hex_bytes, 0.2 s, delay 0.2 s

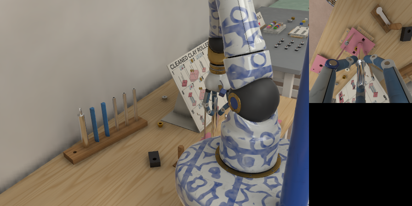R 183 609 1031, -2 100 0, -87 -2 50, 18, tips 0 -16 146, 15 9 146, -15 9 146. Base. Camera 785, -2 48 87, 100 5 0

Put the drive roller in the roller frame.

7FF80380C800800800F97800800800800800800800800800800800800
